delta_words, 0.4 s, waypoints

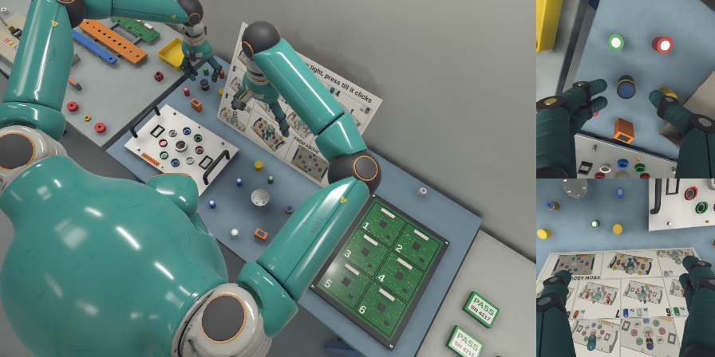R -2 694 501, 0 100 0, -81 0 59, 126, tips 0 -75 146, 12 74 147, -12 74 147. L -189 843 762, 0 100 -1, 98 0 -22, 49, tips 0 37 146, 12 -30 147, -12 -30 147. Base. Camera 897, 2 90 43, 100 -2 0

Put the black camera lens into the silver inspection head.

R right 0 tipaway 0 L right 1 down 2 near 1 tipaway 0 close 8t500494499i500502499m500502499 B499500500
